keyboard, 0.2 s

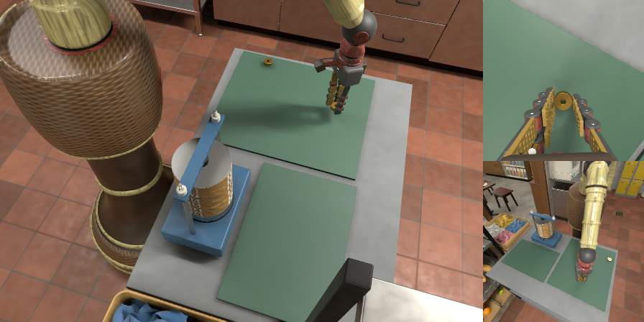R 283 897 782, 1 100 0, 18 0 -98, 28. Base. Camera 959, 0 84 54, 100 0 0

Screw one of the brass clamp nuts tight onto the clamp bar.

> a28 r28 s29 q5 x27
